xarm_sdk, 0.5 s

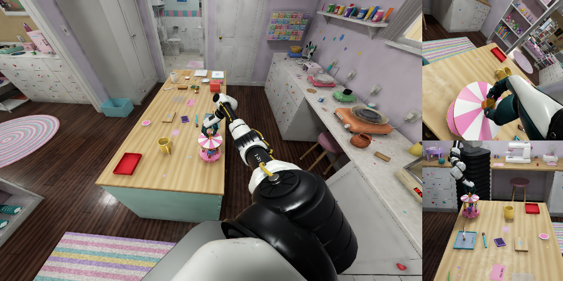R 501 -479 200, 0 0 -100, 56 83 0, 19, tips 16 28 124, 25 61 125, 6 62 125, -10 43 56, -22 42 51. Base. Head -44 47. Camera 49 -58 803, 50 -47 -73, -69 -72 0
arm.set_servo_cartesian([501.0, -479.2, 199.8, -180.0, -0.2, 145.9])
arm.set_gripper_position(167)
arm.move_thumb(16.0, 27.7, 124.2)
arm.move_index(24.6, 61.0, 125.3)
arm.move_middle(6.3, 62.1, 125.4)
arm.move_ring(-10.3, 43.0, 55.7)
arm.move_little(-21.9, 42.1, 50.8)
base.move(0.0, 0.0, 0.0)
head.move(-43.6, 46.6)

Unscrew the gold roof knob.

arm.set_servo_cartesian([500.9, -479.8, 200.0, -180.0, -0.3, 140.9])
arm.set_gripper_position(210)
arm.move_thumb(15.9, 24.2, 124.3)
arm.move_index(24.7, 64.3, 125.6)
arm.move_middle(6.5, 65.5, 125.6)
arm.move_ring(-10.6, 43.3, 55.5)
arm.move_little(-21.3, 41.7, 51.2)
base.move(-0.1, -0.1, 0.0)
